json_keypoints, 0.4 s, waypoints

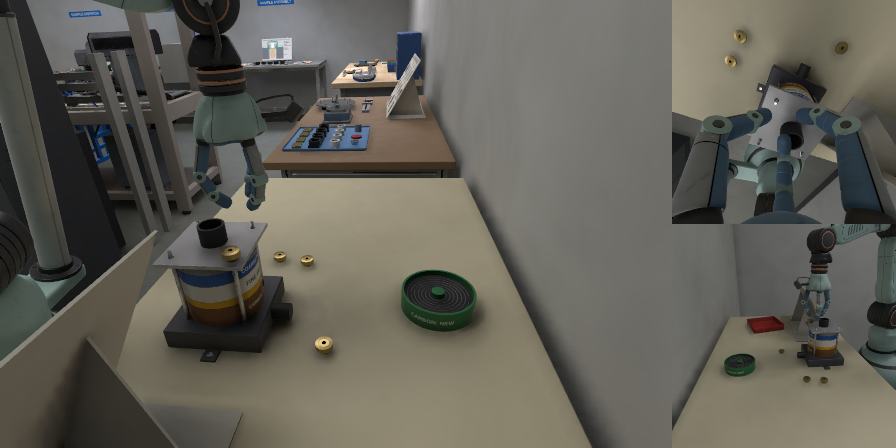R 339 81 210, -1 1 -100, -23 -97 -1, 32, tips 0 -25 146, 21 12 146, -20 12 146. Base. Camera 500 -430 431, -4 88 -47, 100 2 -5
{"arm": {"points": [340.1, 79.0, 330.3, 345.2, 106.1, 210.6, 333.2, 55.2, 210.0], "thumb": [0.0, -24.6, 146.1], "index": [20.9, 12.2, 146.1], "middle": [-20.5, 11.9, 145.8]}, "base": [0.0, 0.0, 0.000]}

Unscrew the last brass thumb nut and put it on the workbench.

{"arm": {"points": [334.6, 12.8, 323.2, 354.2, 30.5, 203.2, 313.9, -4.0, 203.2], "thumb": [0.0, -25.5, 146.1], "index": [20.9, 12.4, 146.1], "middle": [-21.3, 12.7, 145.8]}, "base": [-0.1, -0.2, 0.000]}
